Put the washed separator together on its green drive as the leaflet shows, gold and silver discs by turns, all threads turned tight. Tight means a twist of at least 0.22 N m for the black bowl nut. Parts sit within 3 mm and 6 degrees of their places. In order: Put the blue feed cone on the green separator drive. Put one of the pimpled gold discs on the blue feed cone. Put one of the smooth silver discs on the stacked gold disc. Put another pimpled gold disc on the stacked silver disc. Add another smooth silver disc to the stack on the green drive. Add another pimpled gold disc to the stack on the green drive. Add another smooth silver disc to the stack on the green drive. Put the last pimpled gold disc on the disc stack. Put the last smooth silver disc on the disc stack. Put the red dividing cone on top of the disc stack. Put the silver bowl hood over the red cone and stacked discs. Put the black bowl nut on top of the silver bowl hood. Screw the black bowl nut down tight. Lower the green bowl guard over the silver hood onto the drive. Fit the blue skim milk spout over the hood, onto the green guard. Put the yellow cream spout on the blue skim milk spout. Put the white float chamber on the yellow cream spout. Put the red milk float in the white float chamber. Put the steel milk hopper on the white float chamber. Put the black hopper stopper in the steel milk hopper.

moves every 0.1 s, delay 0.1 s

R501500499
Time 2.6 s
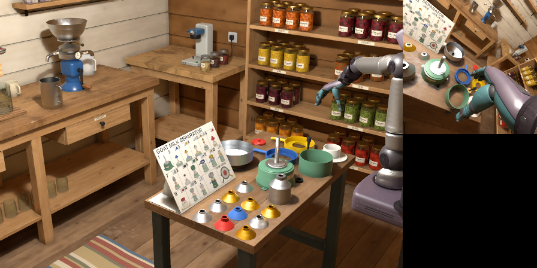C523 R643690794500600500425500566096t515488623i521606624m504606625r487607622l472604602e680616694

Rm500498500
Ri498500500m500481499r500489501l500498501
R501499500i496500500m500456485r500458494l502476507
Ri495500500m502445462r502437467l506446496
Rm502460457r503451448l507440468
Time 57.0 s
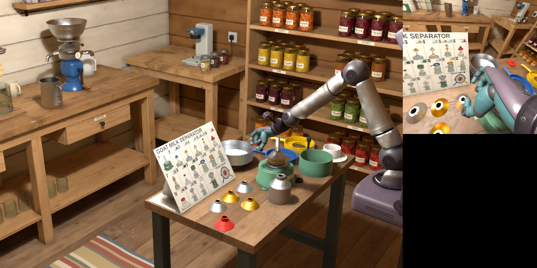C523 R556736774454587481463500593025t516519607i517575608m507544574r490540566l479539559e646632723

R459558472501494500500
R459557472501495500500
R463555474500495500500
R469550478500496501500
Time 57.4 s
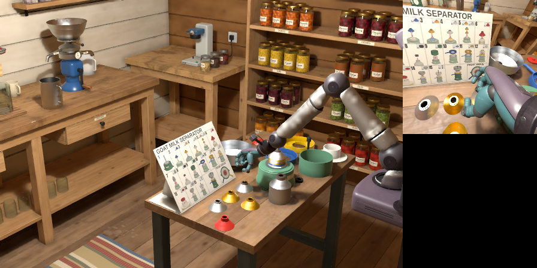C523 R541758763456587478456500590025t516519607i517575608m507544574r490540566l479539559e630646729

R481540486
R491530493
R498517497
hold
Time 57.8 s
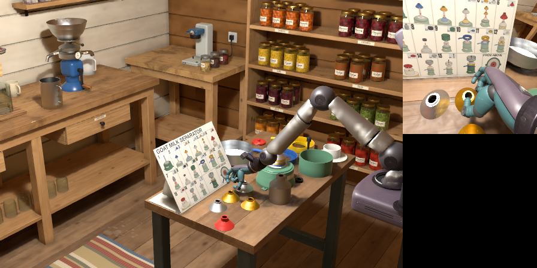C523 R532774757456587476453500588025t516519607i517575608m507544574r490540566l479539559e620659731

hold
hold
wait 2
R502499501
hold
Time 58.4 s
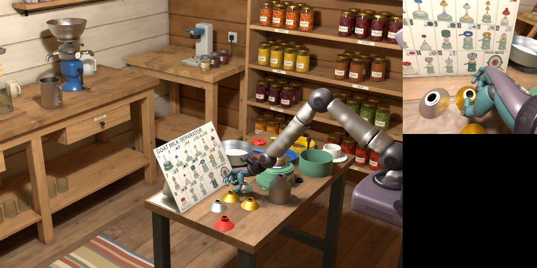C523 R532776757456587476453500588025t516519607i517575608m507544574r490540566l479539559e620661732

hold
hold
R501504500
R501509500
R501512500
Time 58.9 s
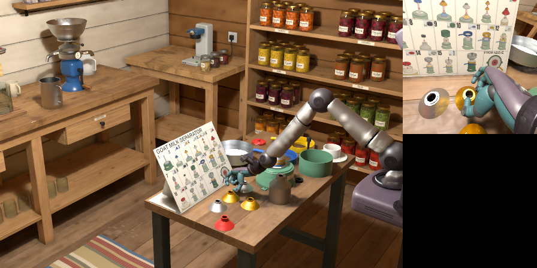C523 R532777757456587477453500588025t516519607i517575608m507544574r490540566l479539559e620662733

R501510500
R501506501
hold
hold
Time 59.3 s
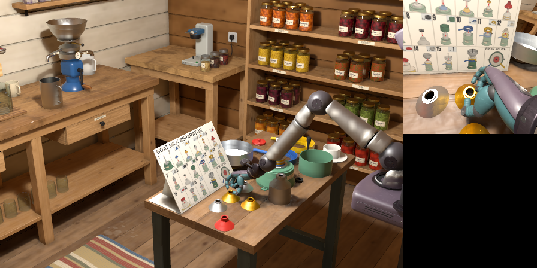C523 R532780757456587476453500588025t516519607i517575608m507544574r490540566l479539559e619665734

hold
Rt501505500i501494500
R501500500t501511500i501488500
Ri501488500
Rt500508500i500495500
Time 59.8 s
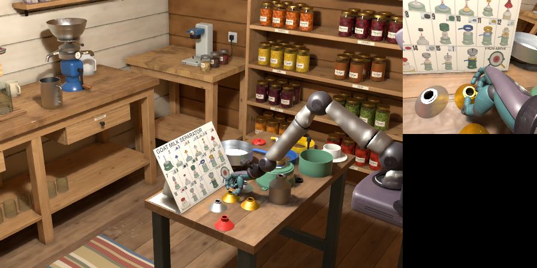C523 R532781757456587476453500588017t517524607i517569608m507544574r490540566l479539559e619665734

Rt500500499
Rt499501497i501494496m500500498r500500498l500500499
Rt500505496i502490494m500500497r500500497l500500497
R501497500t500507497i502490495m500500497
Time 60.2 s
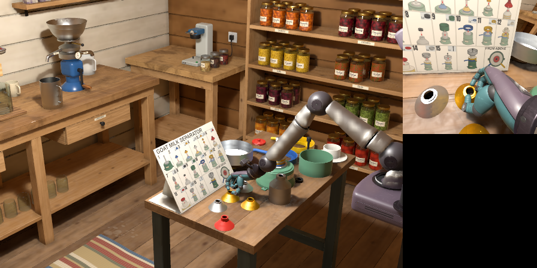C523 R532781757456587476453500588014t517526607i517565608m507544574r490540565l479539559e619665734

R502484500t500510496i502487495m500500497r500500497l501500498
R504469502t500510496m500500497r500500497l501501498
R514452509500502500500m500500497l500501498
R526442517500504500500m500500497r499500497l500500498
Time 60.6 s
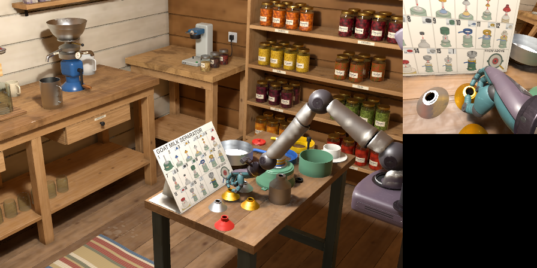C523 R532776758456587477453500588014t517526607i517565608m507544569r491540562l479540555e620661733

R535437524500506500500m500500497l500500498
R539437527500507500500m500500497r500501497l500501498
R540438528500508500500
R541438528500509500500m500501498r500501498l500501498
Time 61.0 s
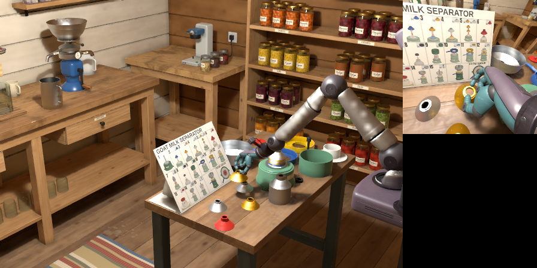C523 R543755765454587480459499591014t518526608i517565608m507544566r490540559l479541553e632644727

R541438528499509500500
R541439528499508500500
R542440529500508500500m500501499r500501499
R544442530500508499500
